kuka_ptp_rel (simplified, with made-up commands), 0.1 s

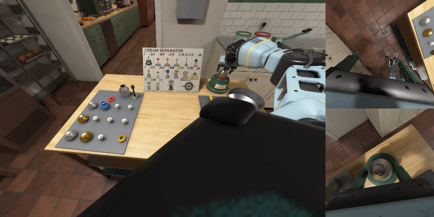R joints 123 83 -115 55 -103 58 43, 406 -848 986, 21 -46 -86, -90 -43 1, 72. L joints 138 63 -101 92 104 -104 30, 472 410 1160, 0 0 -100, 0 -100 0, 110. Torso joints 465. Base. Head -40 48. Camera 136 -51 1381, 51 -43 -74, -64 -77 0

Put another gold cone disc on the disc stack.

R: PTP_REL {A1 1.64, A2 0.45, A3 1.19, A4 0.55, A5 -1.35, A6 2.25, A7 -0.54}
L: PTP_REL {A1 0.01, A2 0.07, A3 0.00, A4 0.03, A5 -0.01, A6 0.00, A7 -0.03}
